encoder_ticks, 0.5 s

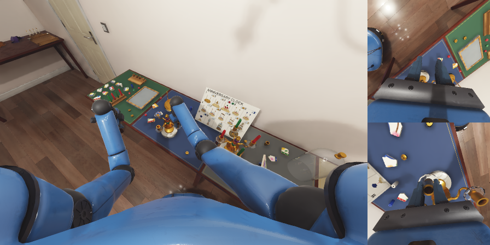R joints -26 39 59 0 -98 -10, 602 37 958, 0 1 -100, -59 81 0, 26. L joints 20 20 109 0 -111 -101, 546 386 1058, 28 10 -95, 95 14 29, 35. Torso joints 766. Base. Head -1 54. Camera 104 0 1681, 58 -1 -81, -1 -100 0
1756,2495,2721,2051,933,1929,26,2276,2274,3289,2049,780,900,35,766,0,0,2048,2041,2667

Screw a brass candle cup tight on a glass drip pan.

1755,2496,2719,2048,933,2632,22,2276,2274,3287,2049,781,900,35,766,0,0,2048,2042,2667
